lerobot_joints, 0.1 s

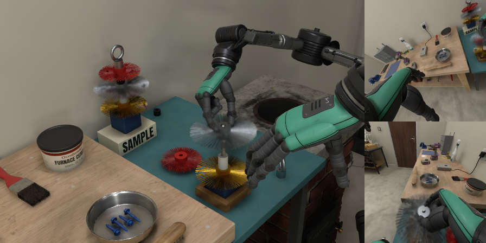R joints 108 39 -70 93 112 -67 21, 525 9 211, -37 37 -85, 71 71 0, 13, tips 17 31 124, 15 74 125, 7 45 62, -10 43 56, -22 42 51. L joints 168 83 -87 103 100 -116 23, 359 403 386, 0 0 -100, -100 0 0, 96, tips 15 12 123, 21 -106 124, 4 -106 125, -13 -107 122, -28 -104 102. Torso joints 132. Base. Camera 379 930 793, 22 -82 -52, -97 -23 -5
{"right_j1.pos": 107.8, "right_j2.pos": 38.6, "right_j3.pos": -70.4, "right_j4.pos": 93.1, "right_j5.pos": 111.9, "right_j6.pos": -67.1, "right_j7.pos": 20.6, "right_grip.pos": 14, "right_thumb_x.pos": 17.5, "right_thumb_y.pos": 31.1, "right_thumb_z.pos": 123.9, "right_index_x.pos": 15.4, "right_index_y.pos": 74.0, "right_index_z.pos": 125.2, "right_middle_x.pos": 6.7, "right_middle_y.pos": 44.8, "right_middle_z.pos": 62.3, "right_ring_x.pos": -9.9, "right_ring_y.pos": 43.2, "right_ring_z.pos": 55.9, "right_little_x.pos": -21.8, "right_little_y.pos": 41.7, "right_little_z.pos": 51.3, "left_j1.pos": 167.6, "left_j2.pos": 82.7, "left_j3.pos": -87.0, "left_j4.pos": 103.4, "left_j5.pos": 100.2, "left_j6.pos": -115.5, "left_j7.pos": 23.2, "left_grip.pos": 100, "left_thumb_x.pos": 15.1, "left_thumb_y.pos": 12.0, "left_thumb_z.pos": 123.1, "left_index_x.pos": 21.1, "left_index_y.pos": -105.7, "left_index_z.pos": 124.2, "left_middle_x.pos": 4.0, "left_middle_y.pos": -106.2, "left_middle_z.pos": 125.3, "left_ring_x.pos": -12.5, "left_ring_y.pos": -106.9, "left_ring_z.pos": 121.5, "left_little_x.pos": -28.1, "left_little_y.pos": -104.4, "left_little_z.pos": 102.2, "t1.pos": 132.1, "forward.pos": 0.0, "left.pos": 0.0, "turn_left.pos": 0.0}

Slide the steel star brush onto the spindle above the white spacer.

{"right_j1.pos": 104.7, "right_j2.pos": 40.4, "right_j3.pos": -72.7, "right_j4.pos": 96.2, "right_j5.pos": 110.4, "right_j6.pos": -63.2, "right_j7.pos": 19.7, "right_grip.pos": 0, "right_thumb_x.pos": 16.7, "right_thumb_y.pos": 47.1, "right_thumb_z.pos": 118.9, "right_index_x.pos": 17.1, "right_index_y.pos": 58.6, "right_index_z.pos": 122.0, "right_middle_x.pos": 6.6, "right_middle_y.pos": 44.8, "right_middle_z.pos": 62.2, "right_ring_x.pos": -10.0, "right_ring_y.pos": 43.4, "right_ring_z.pos": 55.6, "right_little_x.pos": -21.5, "right_little_y.pos": 41.7, "right_little_z.pos": 51.3, "left_j1.pos": 167.7, "left_j2.pos": 82.7, "left_j3.pos": -87.0, "left_j4.pos": 103.4, "left_j5.pos": 100.2, "left_j6.pos": -115.7, "left_j7.pos": 23.2, "left_grip.pos": 100, "left_thumb_x.pos": 15.1, "left_thumb_y.pos": 12.0, "left_thumb_z.pos": 123.1, "left_index_x.pos": 21.1, "left_index_y.pos": -105.7, "left_index_z.pos": 124.2, "left_middle_x.pos": 4.0, "left_middle_y.pos": -106.2, "left_middle_z.pos": 125.3, "left_ring_x.pos": -12.5, "left_ring_y.pos": -106.9, "left_ring_z.pos": 121.5, "left_little_x.pos": -28.1, "left_little_y.pos": -104.4, "left_little_z.pos": 102.2, "t1.pos": 131.9, "forward.pos": 0.0, "left.pos": 0.0, "turn_left.pos": 0.0}
